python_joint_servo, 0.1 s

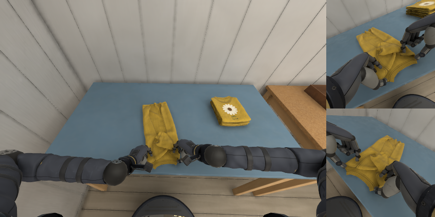R joints 50 53 -94 130 15 -48 83, 357 -66 29, -13 33 -93, 93 36 0, 20, tips 15 22 124, 15 72 125, 6 43 74, -10 40 66, -21 39 59. L joints 46 48 -99 135 -1 -68 106, 337 62 29, -2 -35 -94, -100 6 0, 20, tips 15 -22 124, 15 -71 126, 7 -43 75, -10 -40 66, -21 -39 59. Torso joints 719. Base. Head 0 48. Camera 129 0 629, 67 0 -74, 0 -100 0
right.servo_j([0.867, 0.927, -1.648, 2.262, 0.270, -0.830, 1.453])
right.gripper.move(0.020)
right.move_thumb(0.015, 0.022, 0.124)
right.move_index(0.015, 0.072, 0.125)
right.move_middle(0.006, 0.043, 0.074)
right.move_ring(-0.010, 0.040, 0.066)
right.move_little(-0.021, 0.039, 0.059)
left.servo_j([0.809, 0.839, -1.727, 2.361, -0.010, -1.192, 1.855])
left.gripper.move(0.020)
left.move_thumb(0.015, -0.022, 0.124)
left.move_index(0.015, -0.071, 0.126)
left.move_middle(0.007, -0.043, 0.075)
left.move_ring(-0.010, -0.040, 0.066)
left.move_little(-0.021, -0.039, 0.059)
torso.move(0.719)
base.move(0.000, 0.000, 0.000)
head.move(0.000, 0.838)

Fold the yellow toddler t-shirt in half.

right.servo_j([0.860, 0.924, -1.649, 2.253, 0.262, -0.823, 1.453])
right.move_ring(-0.010, 0.041, 0.066)
left.servo_j([0.820, 0.836, -1.749, 2.353, -0.021, -1.187, 1.871])
left.move_index(0.015, -0.072, 0.126)
torso.move(0.717)
head.move(-0.001, 0.837)
